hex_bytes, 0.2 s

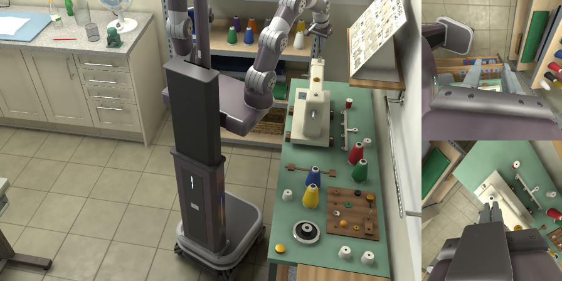R 488 1044 1812, 17 97 18, 72 0 -70, 7. L -67 994 1873, 5 99 13, 38 -14 92, 44. Base. Camera 1418, -3 67 74, 100 4 0

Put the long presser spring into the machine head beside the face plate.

88F7F881F8027FE7C0FFF8017FA7FD800800800888800800800
